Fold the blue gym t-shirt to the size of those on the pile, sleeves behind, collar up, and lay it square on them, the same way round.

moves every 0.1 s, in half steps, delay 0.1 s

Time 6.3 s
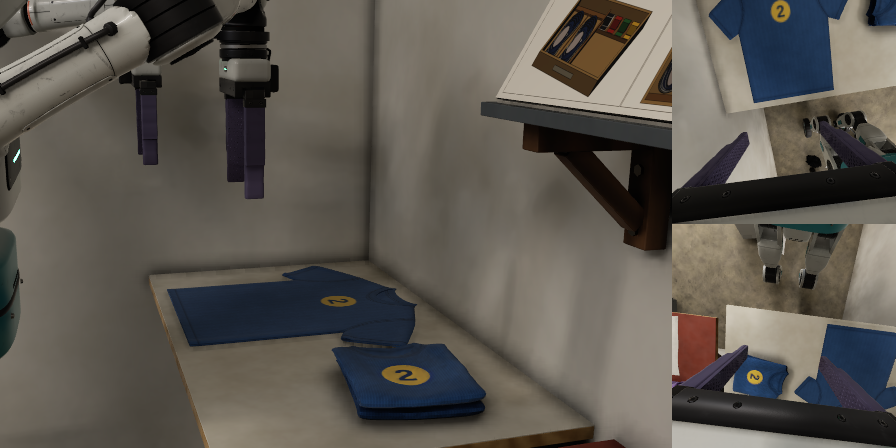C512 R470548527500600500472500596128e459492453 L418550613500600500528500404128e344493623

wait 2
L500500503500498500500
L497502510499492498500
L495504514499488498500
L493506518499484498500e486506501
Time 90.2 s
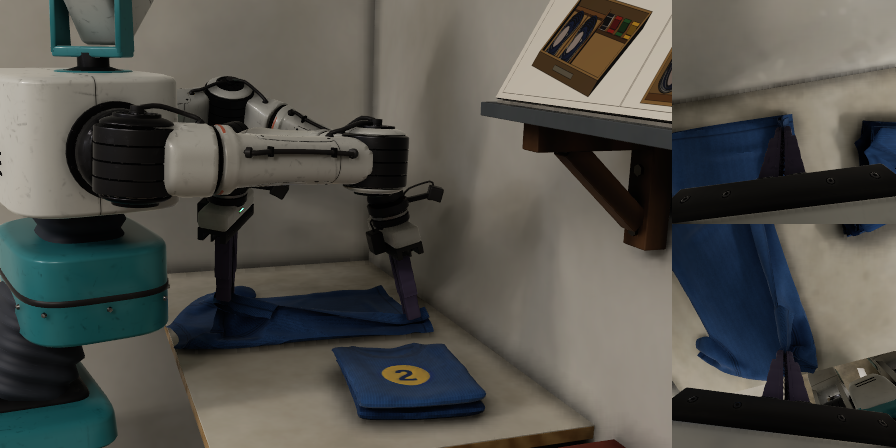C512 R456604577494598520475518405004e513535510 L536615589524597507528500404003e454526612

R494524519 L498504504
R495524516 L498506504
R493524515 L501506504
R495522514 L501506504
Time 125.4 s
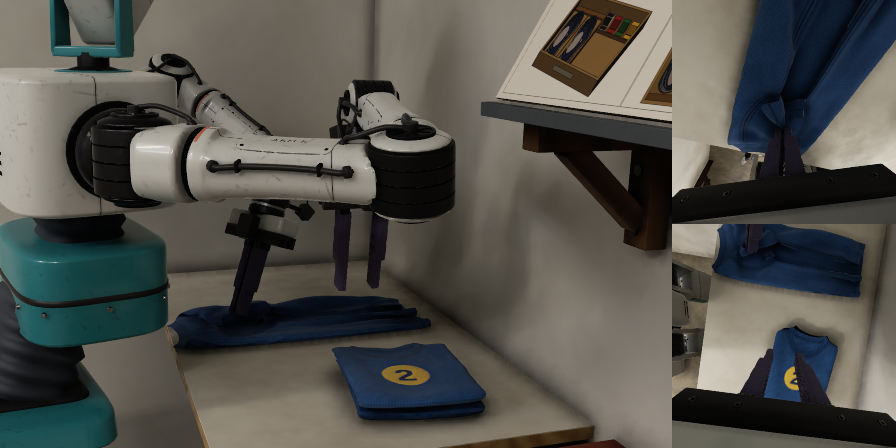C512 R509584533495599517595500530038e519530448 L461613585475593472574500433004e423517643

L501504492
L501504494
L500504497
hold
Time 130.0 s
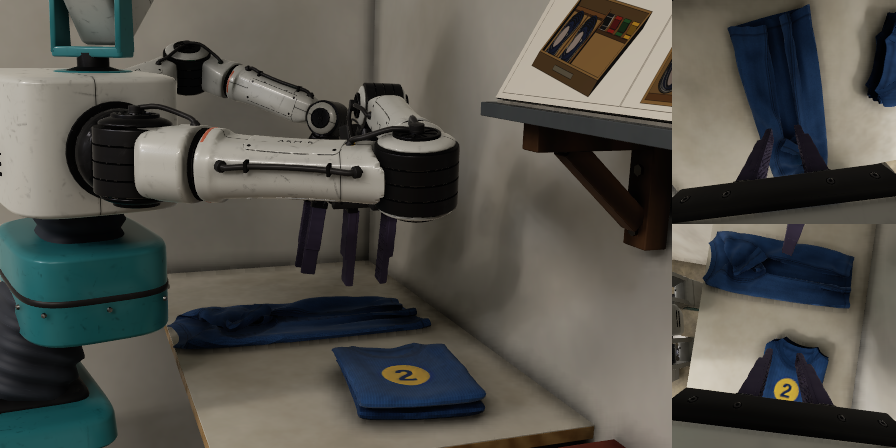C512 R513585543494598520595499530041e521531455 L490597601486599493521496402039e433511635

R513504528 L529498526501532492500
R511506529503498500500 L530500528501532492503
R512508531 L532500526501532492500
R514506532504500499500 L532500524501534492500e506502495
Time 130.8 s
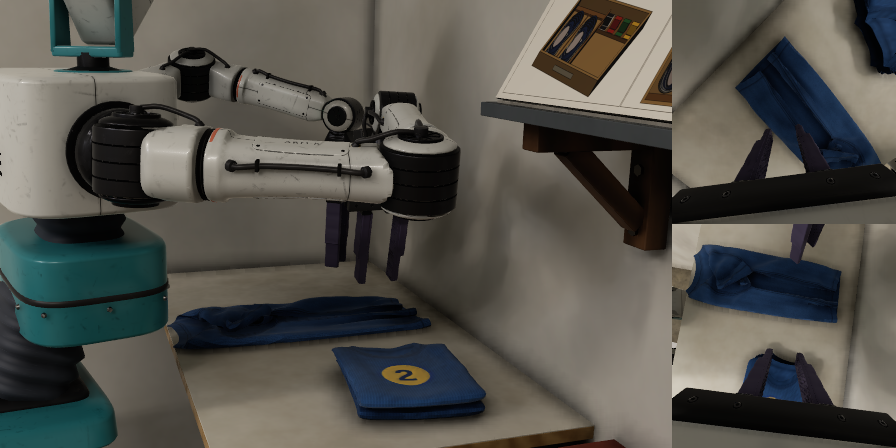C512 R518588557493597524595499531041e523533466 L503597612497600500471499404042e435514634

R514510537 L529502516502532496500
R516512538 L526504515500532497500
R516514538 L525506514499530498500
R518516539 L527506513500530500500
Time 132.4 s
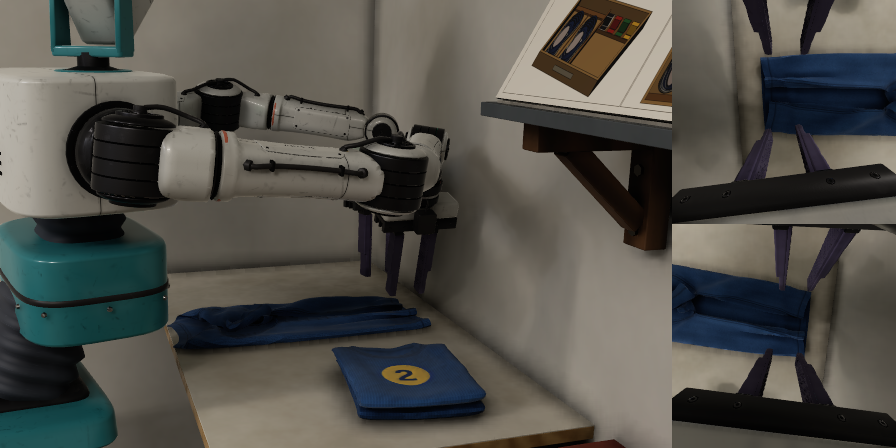C512 R533604589493597525595500531041e517539500 L523605622500600499409500458042e449528622

R512514523 L510508503500514500500
R510512520 L508508501500512500500
R507506512
L501500502500502500500
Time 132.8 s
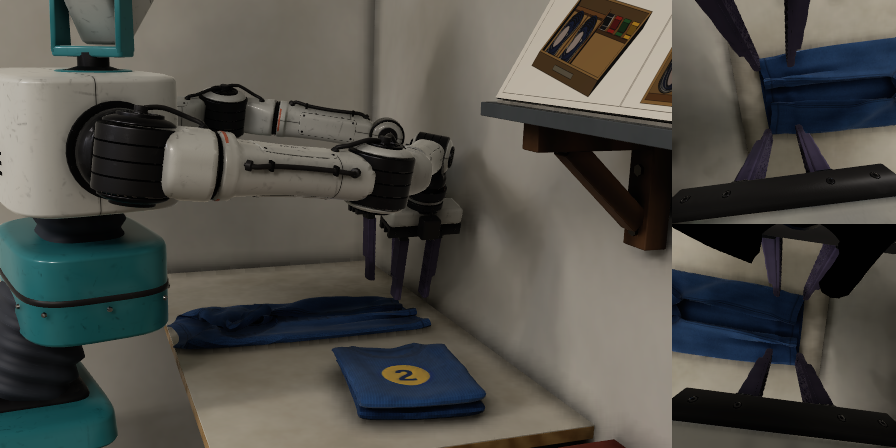C512 R535607595493597525595499531041e514540508 L525607623500600500405500468042e451530618

hold
hold
R500504500 L502506499
R500510500 L500512500
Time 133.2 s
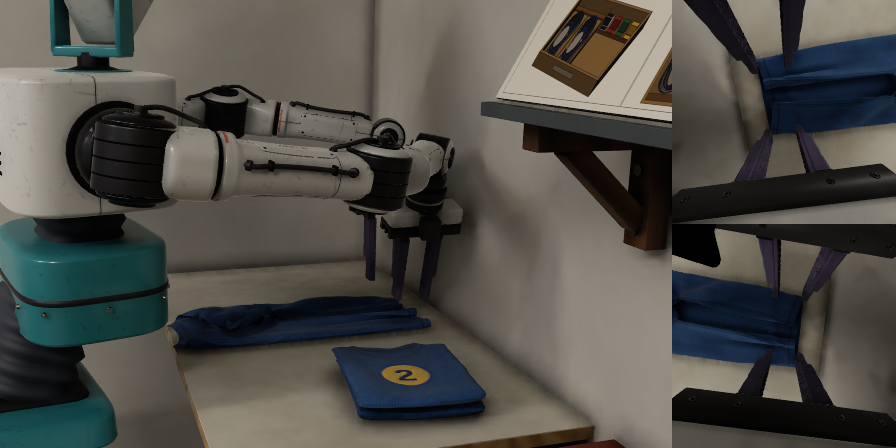C512 R536607595493597525595499531041e514540508 L526607623500600500405500469042e451530618

R499514498 L500516500e502500499
R499516498 L500518500
R499518498 L500518500
R499520498 L498522501
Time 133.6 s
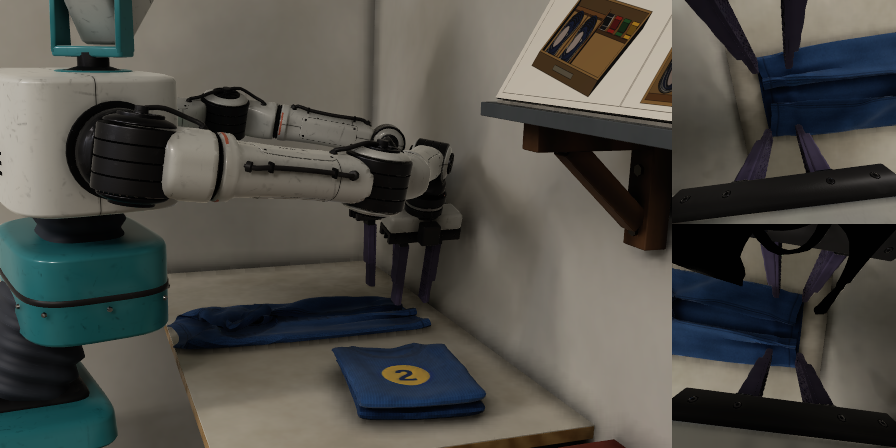C512 R535610595493597525595499531041e514541508 L526610623500600500405500469042e452531617

R499520498 L501522502
R499520498 L502522499
R500520500 L500520500
R500518500 L500520500
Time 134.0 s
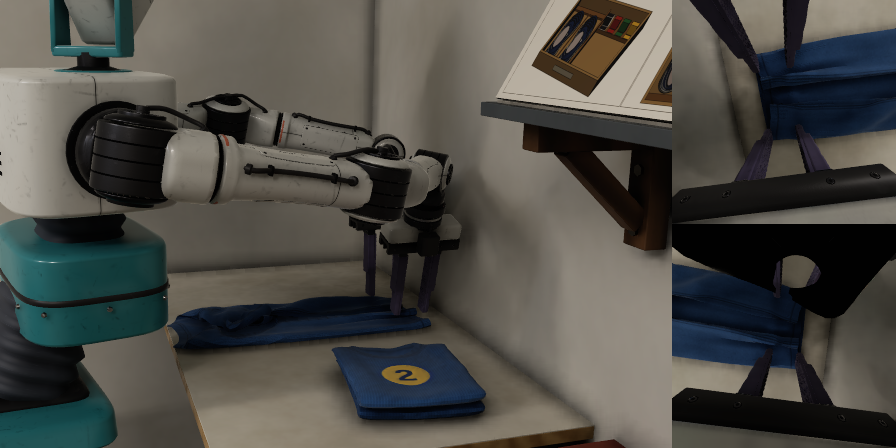C512 R535614595493597525595499531041e513544508 L526615623500600500405500469042e452534616

R499514498 L500516500
R499510498 L500512500
R500506500 L500506500
hold
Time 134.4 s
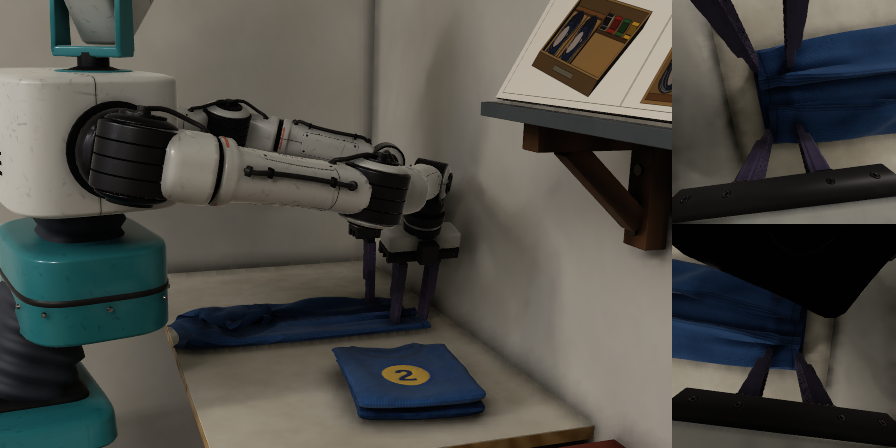C512 R535617594493597525595499531041e513545508 L526618623500600500405500469042e452536616

hold
hold
R500500500 L500502500
R500504500 L500504500
L500506500
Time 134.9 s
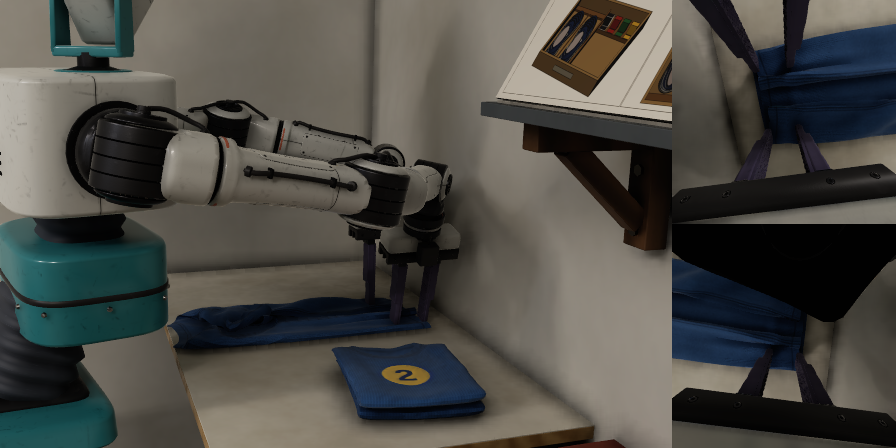C512 R535618595493597525595499531041e513545508 L526619623500600500405500469042e452536616

R498504501 L500508500
L500508500
R501504502 L500508500
R501504502 L500510500
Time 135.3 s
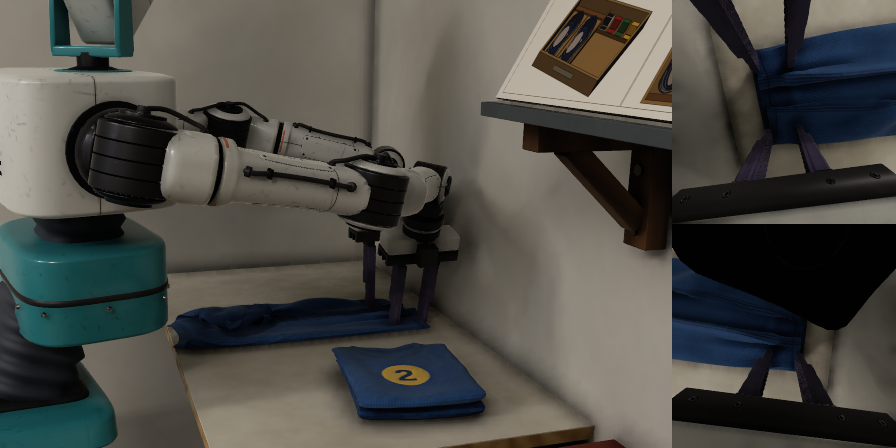C512 R535618595493597525595499531041e513546508 L526620623500600500405500469042e452537615

R500504503
R500504503
R501506502 L500510500
hold
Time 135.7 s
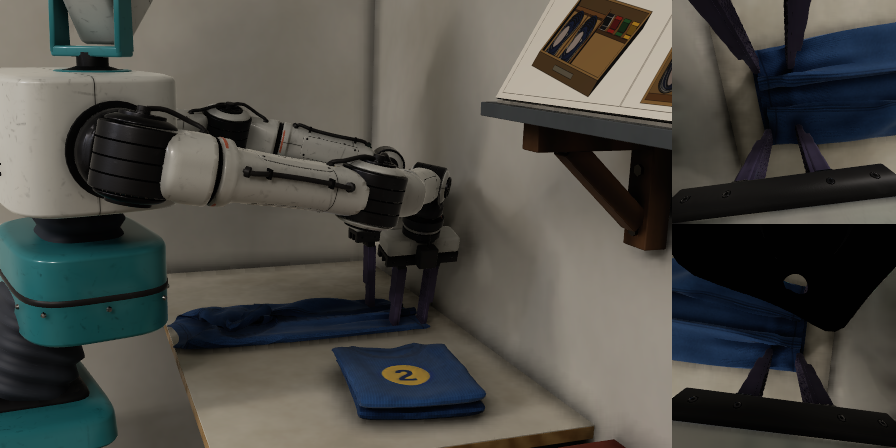C512 R535619595493597525595499531041e512546509 L526620623500600500405500469042e452537615

R500506500
hold
R501508502
hold
hold
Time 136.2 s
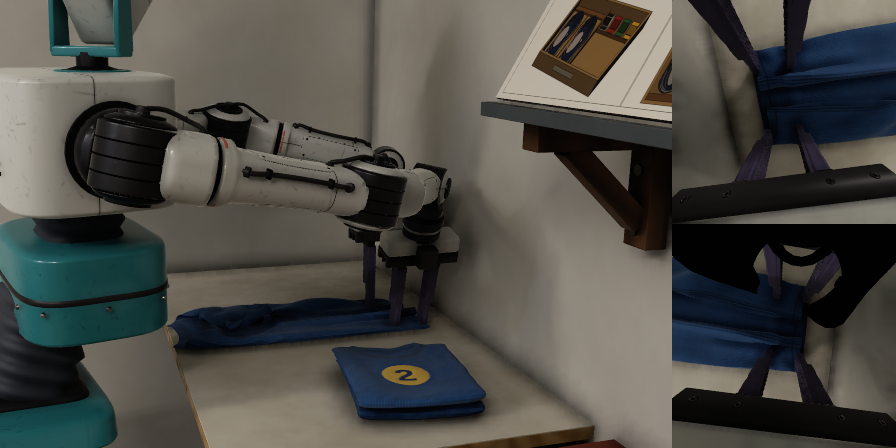C512 R535619595493597525595499531041e512546509 L526620623500600500405500469042e453537615

R498508501501500502497 L499512498500500500497
hold
R497508500500500500495 L497510500501500502494
R494508499 L496510498
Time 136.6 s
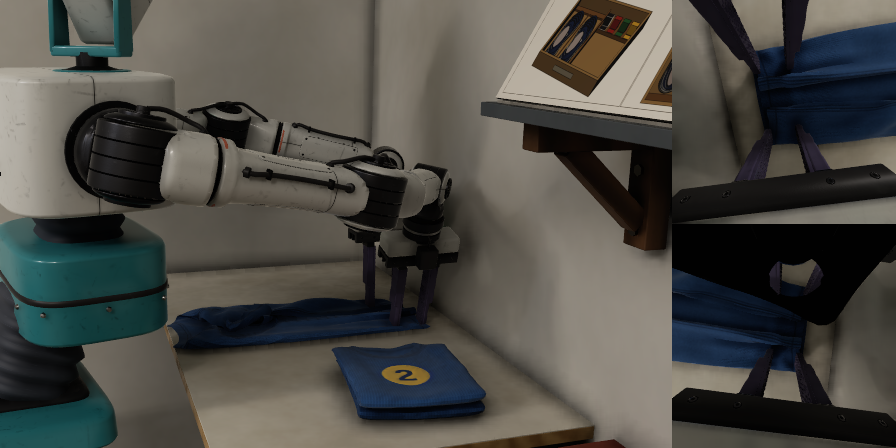C512 R535619595493596526595499531036e512546509 L526620623501600500405501469042e452537615

R496508498500500500497 L493510498500500500491
R494510499
R496510498498500501496 L494510499498500501497
R496510498
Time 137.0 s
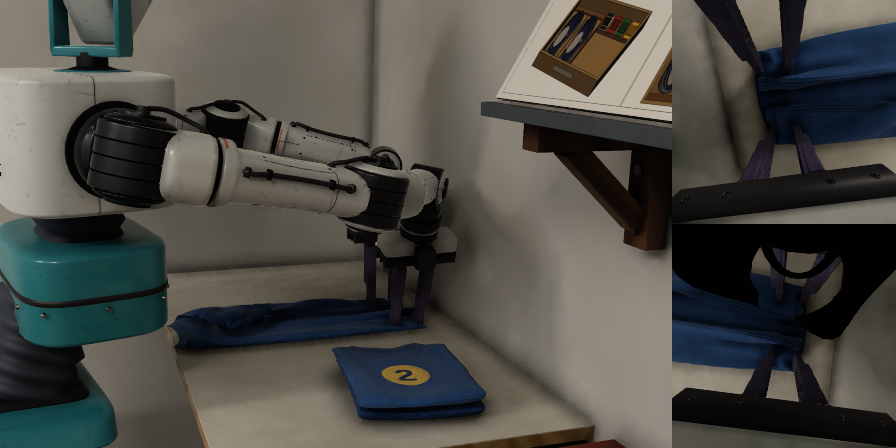C512 R534619595494596526595498531030e513546508 L525620622501600501405501469031e451536617

R496510498498500501497 L494510499500500503497
R495510496 L493510498
R495512496500500500497 L494510499500500500496
L493510498
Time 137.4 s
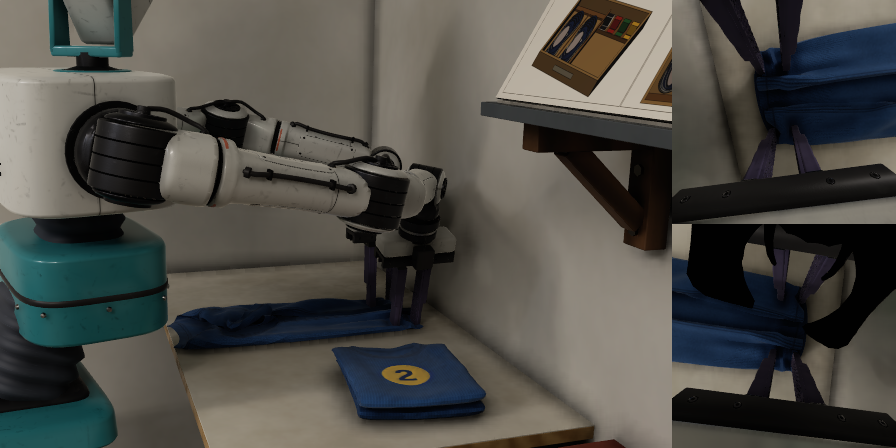C512 R533619595494596526595498531025e513546507 L524620622500600501405501469025e451536617

R496512498500500503496 L494510499498500501497
R493512498 L494512499
R495512496498500501497 L494512499500500503497
R493512498 L492510499
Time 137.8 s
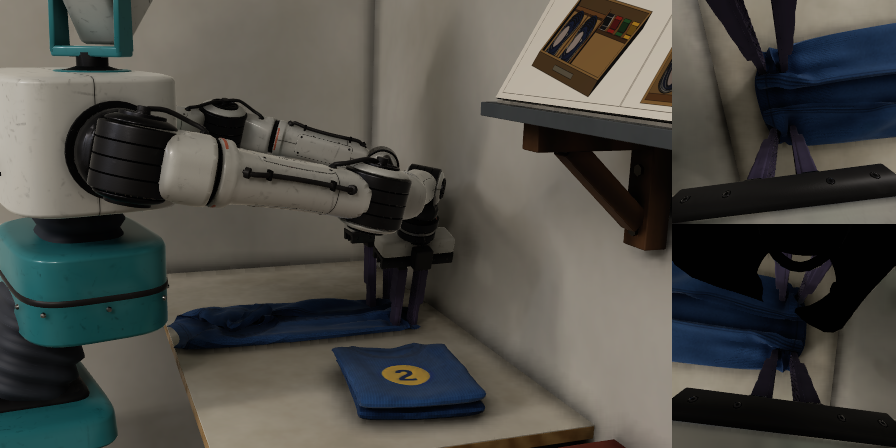C512 R533619595493596526595498531019e513547507 L524620622501600500405501469020e450536619

R493512498498500501496 L494510499500500500496
L494510499
R495514496498500501492 L494510499500500503492
R495514496498500501492 L493510500500500503492
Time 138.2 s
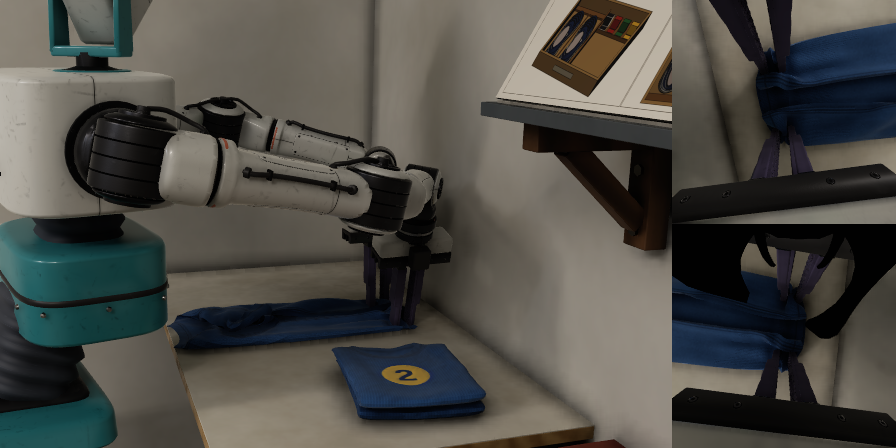C512 R532619595494596526595498531009e514547506 L523620622501600500405501469009e449535620

R495514496 L494510499
hold
hold
R498512497
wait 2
R496508495 L496506501
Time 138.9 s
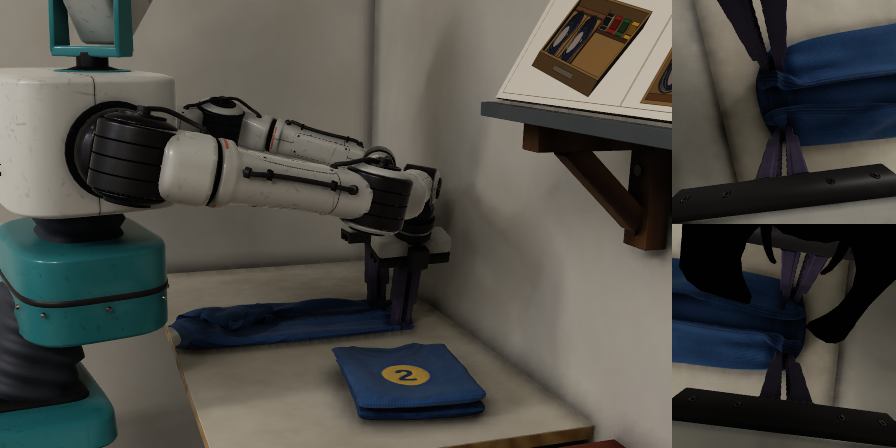C512 R532619595494596526595497531007e514547506 L522620621501600500405501469008e449535621

R495502494498500504500 L494500502
R495496494 L494494502
R496490495498500501495 L496488501
R496482495 L496482501
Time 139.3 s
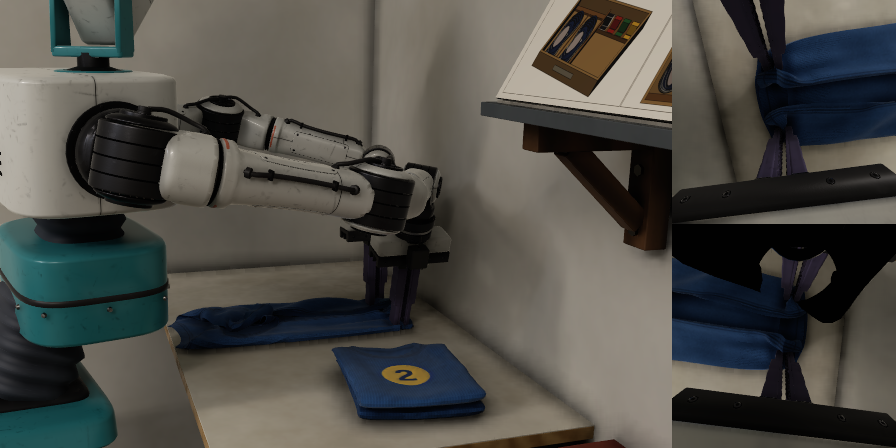C512 R531618594493596525595499531006e514546505 L521619621500600500405500469007e448535622

R496478495498500501500 L493478500500502500495
R496478498 L493478500
R496480498 L496480501
R496482495 L497482500500500503500
